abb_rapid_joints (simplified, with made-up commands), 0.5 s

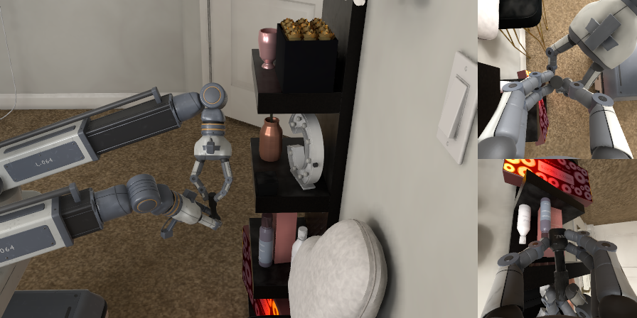R joints -16 100 46 21 -55 -119, 633 76 207, 58 48 -66, -64 77 0, 20, tips 0 -19 145, 12 18 146, -12 19 146. L joints 4 108 203 32 -109 1, 634 88 275, -3 -50 -86, -99 10 -2, 11, tips 0 15 145, 12 -14 146, -12 -13 146. Torso joints 186. Camera 677 -922 967, 2 86 -50, 100 -2 0
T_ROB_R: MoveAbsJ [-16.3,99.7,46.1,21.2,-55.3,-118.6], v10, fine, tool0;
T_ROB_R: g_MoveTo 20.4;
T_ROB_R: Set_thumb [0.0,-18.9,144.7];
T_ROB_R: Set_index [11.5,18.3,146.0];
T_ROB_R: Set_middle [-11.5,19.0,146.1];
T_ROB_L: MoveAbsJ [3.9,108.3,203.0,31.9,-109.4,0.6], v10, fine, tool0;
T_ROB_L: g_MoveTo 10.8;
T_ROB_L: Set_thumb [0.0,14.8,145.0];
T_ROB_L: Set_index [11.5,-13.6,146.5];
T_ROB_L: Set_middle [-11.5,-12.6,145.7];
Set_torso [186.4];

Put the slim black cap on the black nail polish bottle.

T_ROB_R: g_MoveTo 5.9;
T_ROB_R: Set_thumb [0.0,4.4,134.5];
T_ROB_R: Set_index [11.5,0.5,139.3];
T_ROB_R: Set_middle [-11.5,-1.6,137.3];
T_ROB_L: MoveAbsJ [3.8,107.2,203.4,31.9,-109.1,-0.8], v30, fine, tool0;
T_ROB_L: g_MoveTo 0.0;
T_ROB_L: Set_thumb [0.0,6.8,142.0];
T_ROB_L: Set_index [11.5,-5.9,143.7];
T_ROB_L: Set_middle [-11.5,-7.5,144.2];
